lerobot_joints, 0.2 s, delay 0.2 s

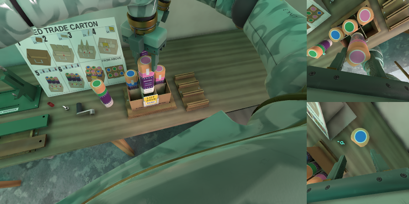R joints 88 39 -85 59 -109 85 -57, 637 -297 201, 20 26 -95, 76 -65 -2, 61. L joints 106 -17 -96 67 136 -103 56, 403 -160 271, -1 0 -100, -85 -52 1, 53. Torso joints 366. Base. Camera 114 -31 584, 42 -23 -88, -48 -88 0
{"right_j1.pos": 88.0, "right_j2.pos": 39.3, "right_j3.pos": -84.7, "right_j4.pos": 58.5, "right_j5.pos": -109.1, "right_j6.pos": 84.9, "right_j7.pos": -56.6, "right_grip.pos": 56, "left_j1.pos": 106.4, "left_j2.pos": -17.0, "left_j3.pos": -96.4, "left_j4.pos": 67.1, "left_j5.pos": 135.8, "left_j6.pos": -103.0, "left_j7.pos": 56.4, "left_grip.pos": 48, "t1.pos": 366.0, "forward.pos": 0.0, "left.pos": 0.0, "turn_left.pos": 0.0}

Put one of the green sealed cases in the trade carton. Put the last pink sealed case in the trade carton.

{"right_j1.pos": 88.0, "right_j2.pos": 39.3, "right_j3.pos": -84.7, "right_j4.pos": 58.5, "right_j5.pos": -109.0, "right_j6.pos": 84.9, "right_j7.pos": -56.6, "right_grip.pos": 56, "left_j1.pos": 105.5, "left_j2.pos": -17.2, "left_j3.pos": -96.9, "left_j4.pos": 67.3, "left_j5.pos": 134.6, "left_j6.pos": -102.2, "left_j7.pos": 56.3, "left_grip.pos": 45, "t1.pos": 366.0, "forward.pos": -0.1, "left.pos": -0.3, "turn_left.pos": 0.0}
